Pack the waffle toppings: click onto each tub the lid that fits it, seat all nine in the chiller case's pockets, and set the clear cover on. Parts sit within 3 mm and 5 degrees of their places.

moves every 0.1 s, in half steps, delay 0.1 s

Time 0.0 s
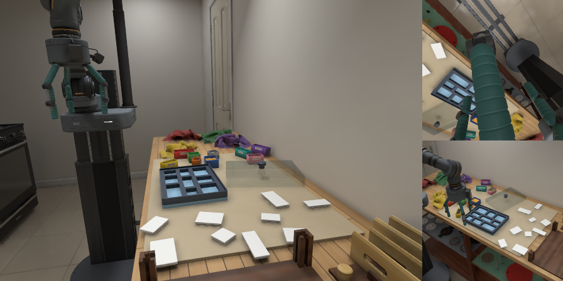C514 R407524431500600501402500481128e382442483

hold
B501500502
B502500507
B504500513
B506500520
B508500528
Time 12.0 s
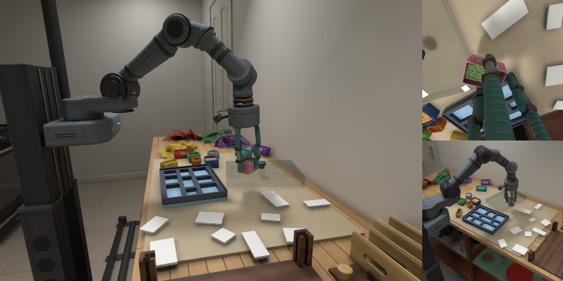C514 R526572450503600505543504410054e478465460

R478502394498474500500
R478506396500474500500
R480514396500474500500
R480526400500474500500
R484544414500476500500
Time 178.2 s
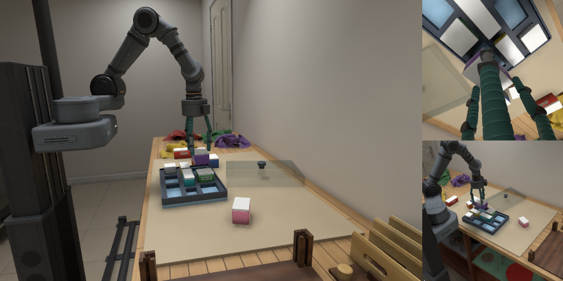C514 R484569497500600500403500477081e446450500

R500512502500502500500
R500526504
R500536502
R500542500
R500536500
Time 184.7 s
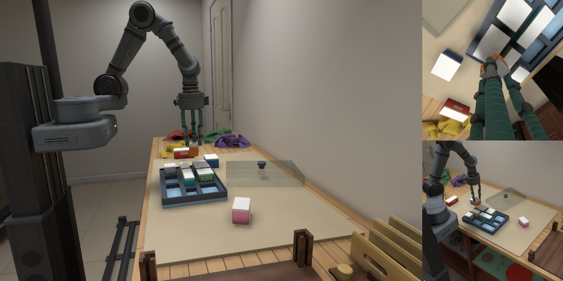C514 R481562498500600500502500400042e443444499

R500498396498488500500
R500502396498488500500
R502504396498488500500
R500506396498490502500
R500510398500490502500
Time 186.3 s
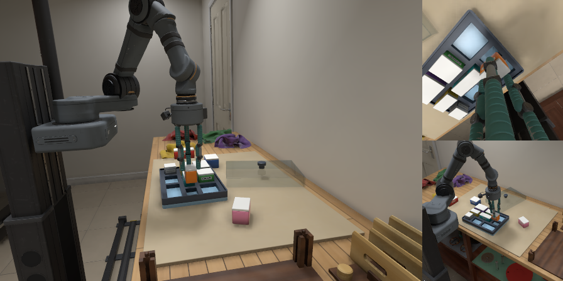C514 R482569450500600500521500402042e453446468

R502536502
R502542502
R502540500
R500534500502500500500
R500528500
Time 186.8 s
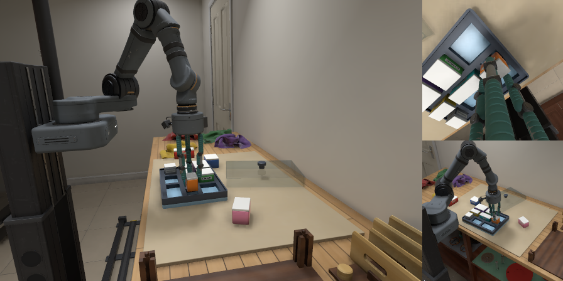C514 R482578451500600500522500402042e457452466

R500524500
R500520500
R500512500
hold
hold
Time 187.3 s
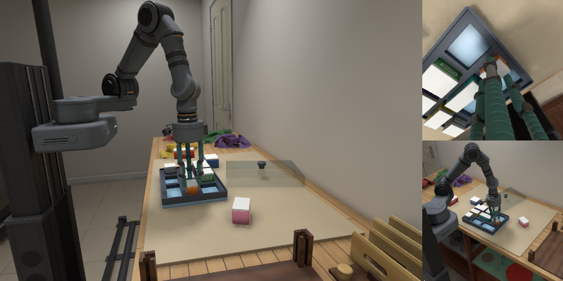C514 R482583451500600501522501402042e461455463

R500504500500500500510
R500500500500500500505
hold
hold
hold
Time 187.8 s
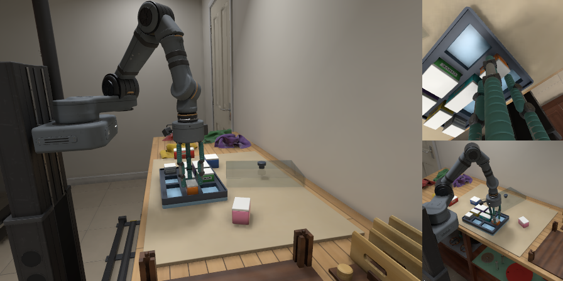C514 R482583451500600501522501402048e461455463

hold
hold
R502486498500502500500
R504472496500508500503
R510468488500520500500
R520472480500530500504
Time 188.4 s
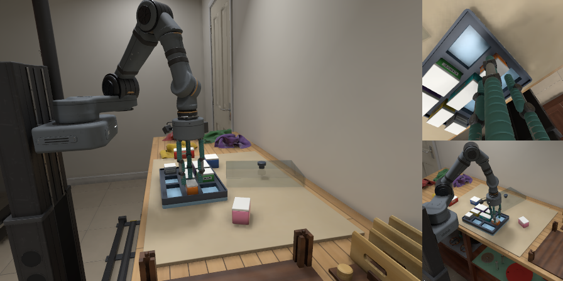C514 R482580450500600501519501402048e459453464

R529480475500534500500
R535486471500536500500
R535490469500536500500
R535494467500536500504
R533496469500536500500
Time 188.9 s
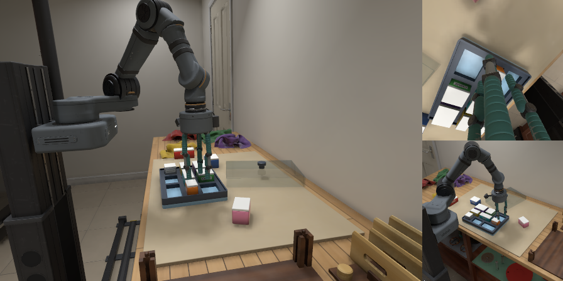C514 R491574442500600500484500401053e461454461

R535496469500536498503
R535498469500536498500
R533500469500534500500
R533500469500534500500
R535500467500536498504
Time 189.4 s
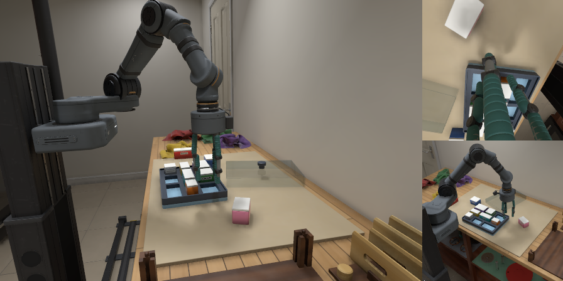C514 R499574435500600501455500411058e465457457

R535500469500536498500
R535500469498534498500
R535502469498534500500
R535504469500536500503
R535506467500536498500
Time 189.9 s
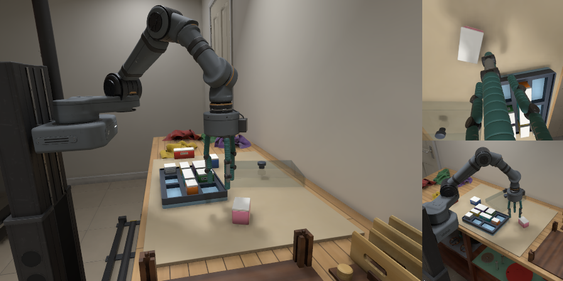C514 R509574426499600500428500431062e471462451

R535506467500536498500
R533508469500536498500
R533512473500534498503
R524516478498526498500
R514516486498520500500
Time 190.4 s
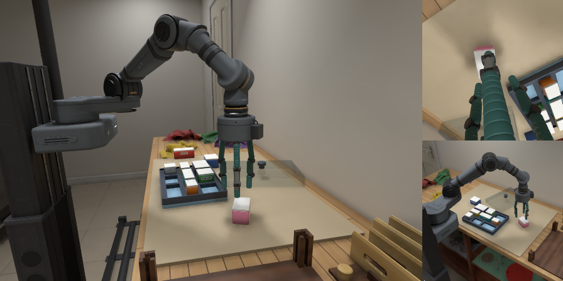C514 R519576417500600500408500462068e477471443

R506510494500512500500
R502504498
hold
hold
R500514500
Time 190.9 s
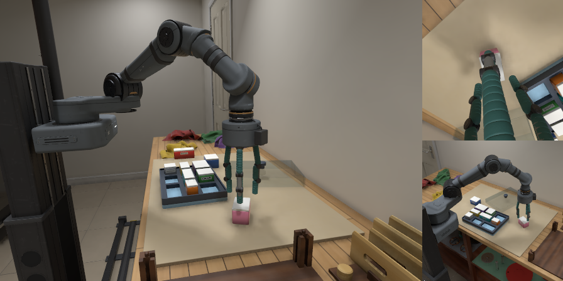C514 R520578416499600500405500469068e478473443

R500528498500500498500
R500534498
R500532500500500500480
R500518500
R500506500
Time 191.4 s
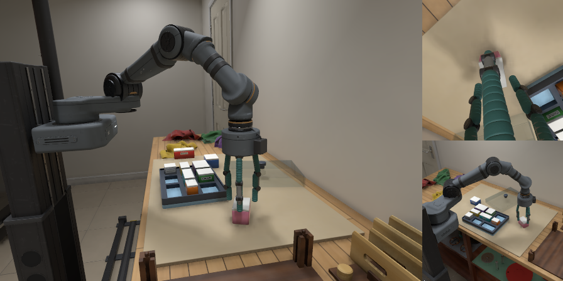C514 R520586415500600500405500469067e480477441

hold
hold
hold
R500484502
R498464504500498500492
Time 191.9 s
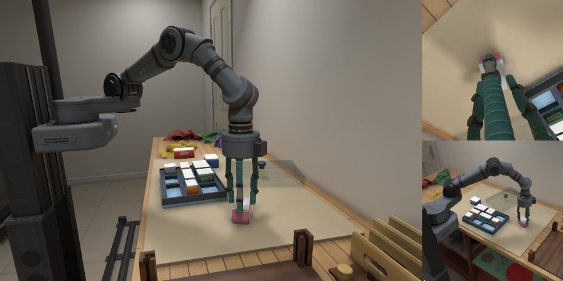C514 R520586415500600500405500469054e480477441

R488440512500492500500
R476424524500488500500
R459424541500488500500
R443436559500488502500
R433454571500486502500e447446563
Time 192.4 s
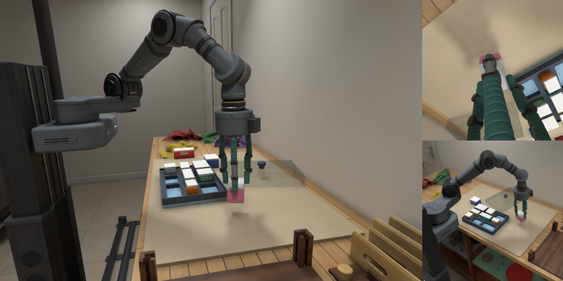C514 R515570420502600500408501462054e472464448

R429470575500486504500
R426482577500488504500
R424490577502486502500
R424494577502486502500
R424498579500486504500
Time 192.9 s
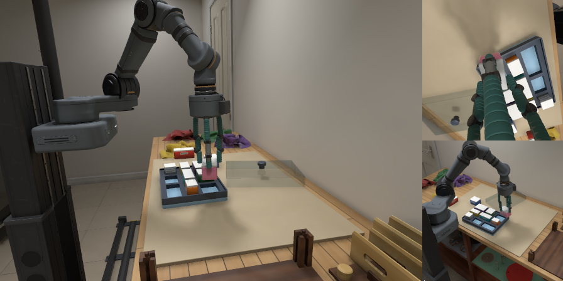C514 R496562440502600500413501450054e456450465

R424502581500486504500
R424504581502488502500
R426506577502488502500
R427510575500486502500
R433516573500486502500
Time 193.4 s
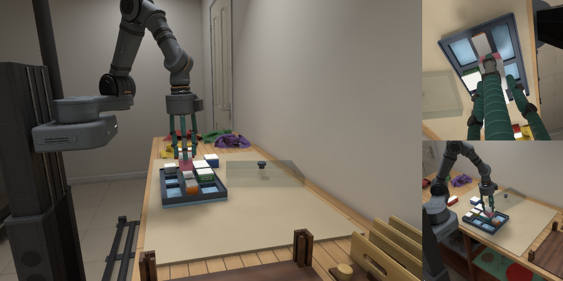C514 R473563464501600500421501439054e439442483

R439522567502488502500e465504537
R457526543502492502500e477512526
R476524522500496502500e496512510
R492514508e504506502
R500506504500498500500e502504502
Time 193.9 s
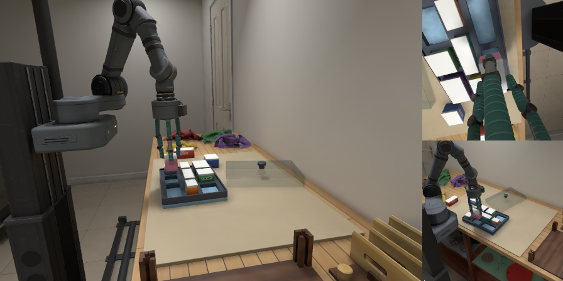C514 R461569476500600500426500433054e434443488

Re500500500
hold
hold
hold
R500518498
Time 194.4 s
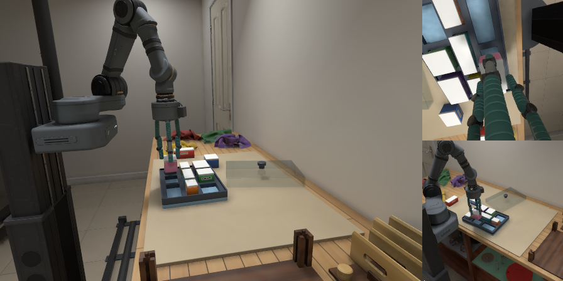C514 R461569476500600500427500432054e434443488

R500534498500498500500
R500542500
R500542500
R500534500
R500526500
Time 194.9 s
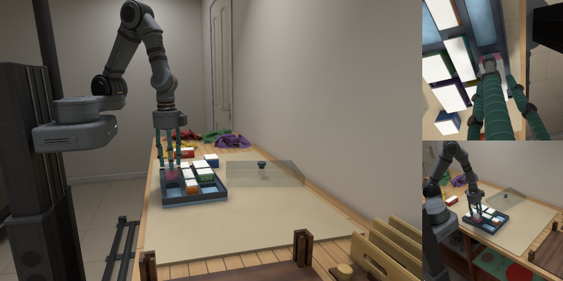C514 R461579476500600500427500431054e443450484

R500522500
R500520500
R500512500
hold
hold
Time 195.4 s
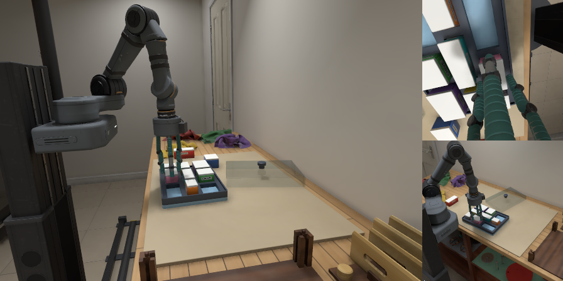C514 R461583476500600500427500431054e445452483

R500504500500500500510
R500502500500500500506
R500498500
hold
hold
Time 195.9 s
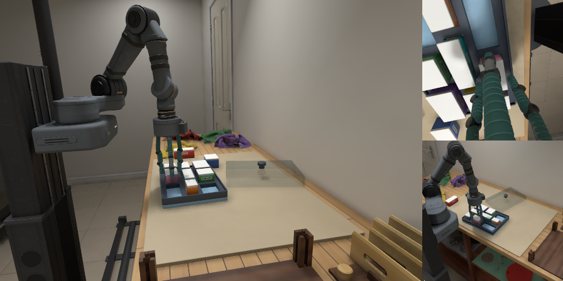C514 R461583476500600500427500431060e445452483

Re492504508
hold
hold
hold
R500486502
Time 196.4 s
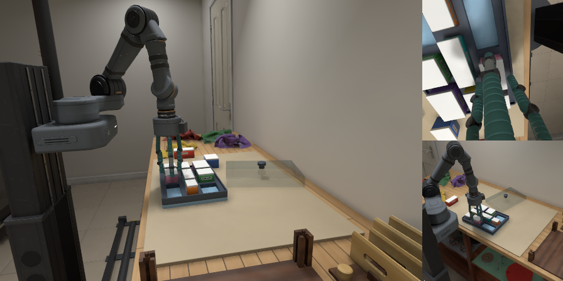C514 R461583476500600500427500431060e445452483

R500470508500496500503
R497460532500486500500
R499460562500478500503
R500470588500472500500e457486569
R500480602500470502503e461496571
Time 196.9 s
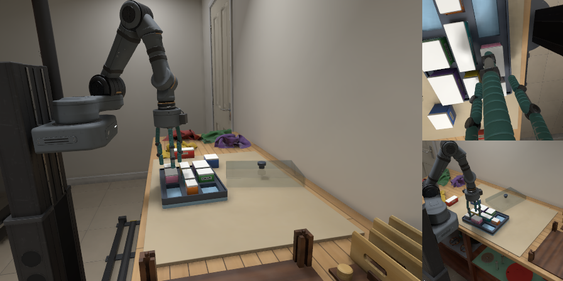C514 R461574485501600500436500423064e435446495

R500486606500470502500
R500492606500470500500
R502498606502468500500
R502498608502468500505
R500498608502470500500
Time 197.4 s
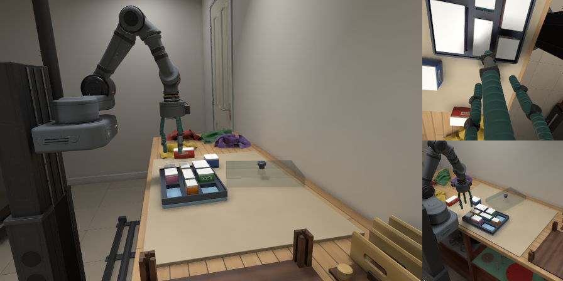C514 R461571514500600499461499408068e430447513

R500500608502470500504
R500504608502470500500
R502506606504468500500
R502508608504468500500
R502510606502470500504
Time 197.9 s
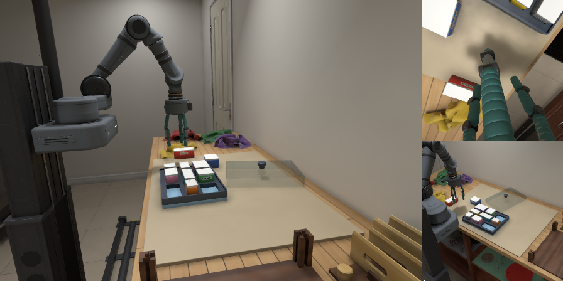C514 R461572541500600499487499401075e429450526

R502516600502470500500
R502524588504474500500
R503528558504480500500
R503524530502488498500
R504514512502494498500
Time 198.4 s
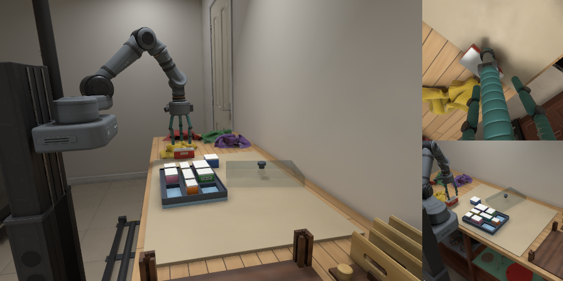C514 R461577566500600499514499401079e431460541

R500506504
R502502500
hold
hold
R500514498
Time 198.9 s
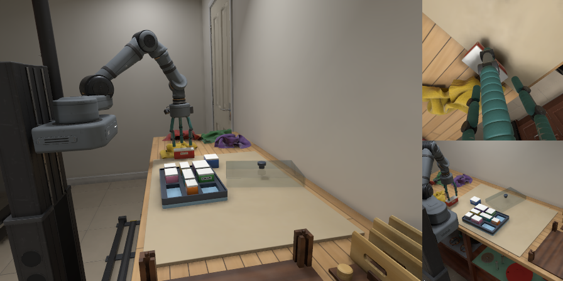C514 R461579567500600500515500401079e431460541

R498528498
R498532500e506526510
R500530500500500500481
R500518500
R500506500
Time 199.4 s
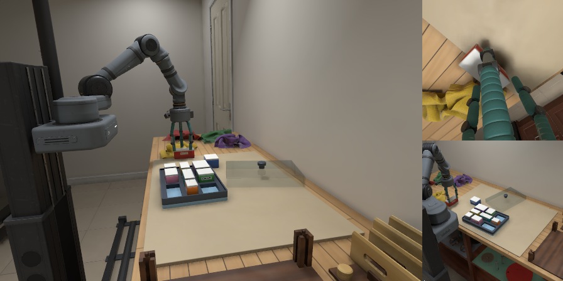C514 R461586566500600500515500401076e433465543

hold
hold
hold
R498484498500502500493
R498466496500506500500
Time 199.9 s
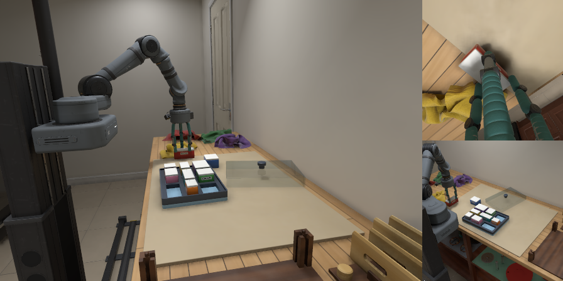C514 R461586566500600500515500401065e432464543

R500444484500516500500
R503428470500526500500
R503426446500532502500
R501436426500534502500
R502450412500534502500
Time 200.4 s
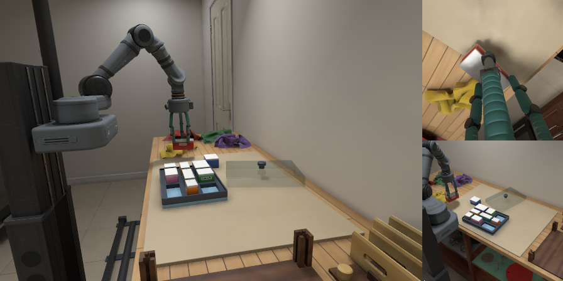C514 R461569558500600501494501400065e426451531

R502462404498536500500
R504474400498536500500
R502482398498534502500
R502488396498534502500
R504492396498534502500
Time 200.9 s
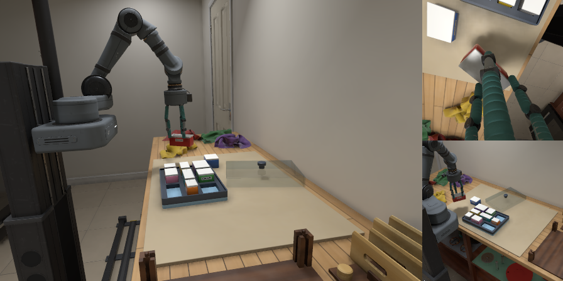C514 R461561534500600501465501407065e423444518

R504494396498536500500
R502498396498536500500
R502500396498534500500
R504500396498534502500e505502458
R504502396498534502500e511502456
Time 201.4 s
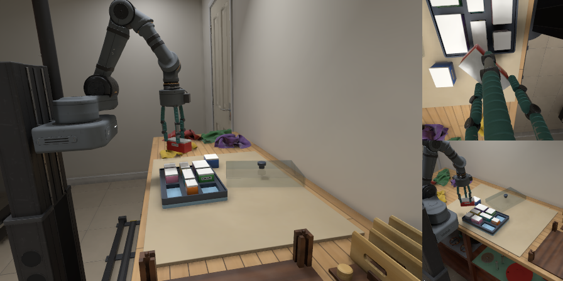C514 R462560503500600501433501425065e424441503

R502504396496534500500
R502506396498536500500
R502508396498536500500
R502510396498534500500
R502514398498534500500
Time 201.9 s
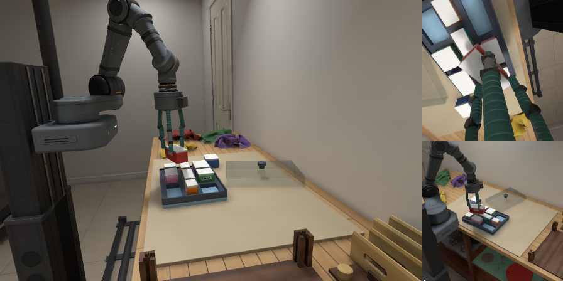C514 R463561478500600501414501449065e428441492

R504520406498532500500
R504526418498530500500
R501528446498522500500
R501526472498514500500
R500516490
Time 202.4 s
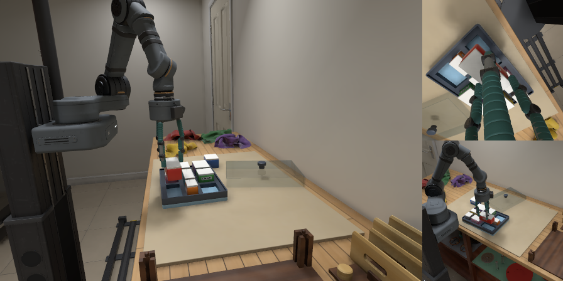C514 R464568455500600500403500476065e438446475

hold
R500500500500500500500
hold
hold
R502516502
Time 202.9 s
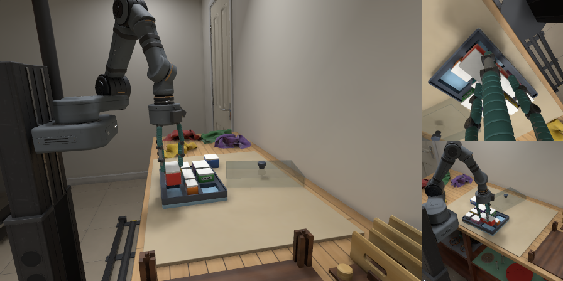C514 R464569454500600500402500478065e438446475

R502534504498500500500
R502542504
R500540502
R500534500
R500526500e508520492
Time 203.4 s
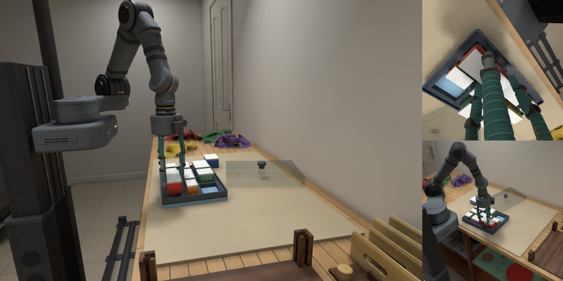C514 R464579454499600499402499478065e444452471

R500522500e506518494
R500520502e508516494
R500512500
hold
hold
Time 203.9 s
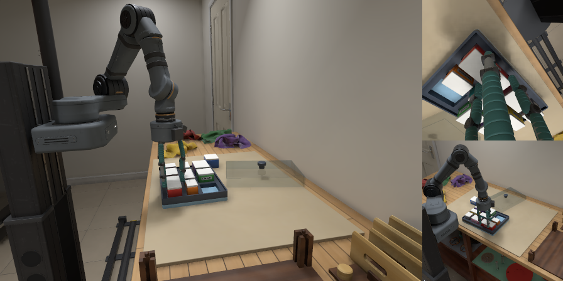C514 R464583454500600499402500478065e445455470

R502502500500500500510
R502500500500500500508
hold
hold
hold
hold
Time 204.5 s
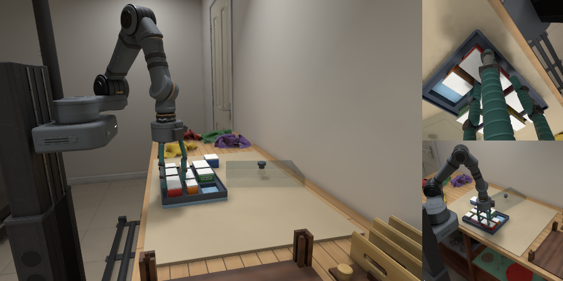C514 R464583454500600499402500478073e445455470

hold
R500486502
R502470506500498500500
R509462526500494500500
R521462550500490500503
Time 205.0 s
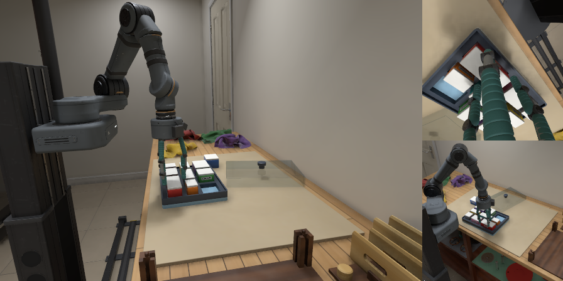C514 R464580455500600499403500477073e443453472

R533470573500486500500
R538480587500484500500
R540486593502484500500
R540490593502484500500
R542496593502484500500
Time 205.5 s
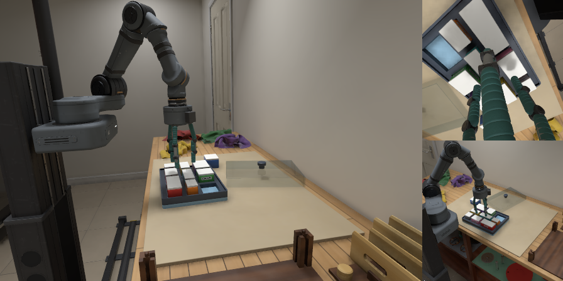C514 R473572474500600499406499465076e442449487

R542498595502484500503
R542500593502484498500
R540502593502484498504
R540502593502484500500
R542504593502484500500
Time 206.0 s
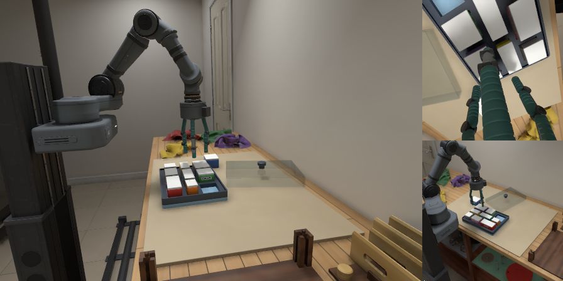C514 R485572503500600499413499450080e448453505

R542508593502486498500
R540510593502486498500
R538516587502484498500
R535522573502486498500
R523526546504490498500
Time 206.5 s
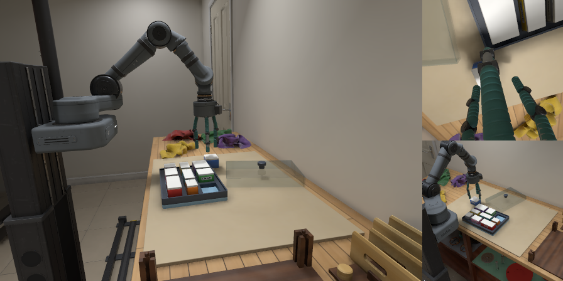C514 R495575527500600499422499438080e455461518

R514524524504494498500
R506514510
hold
R502500500500500500500
hold
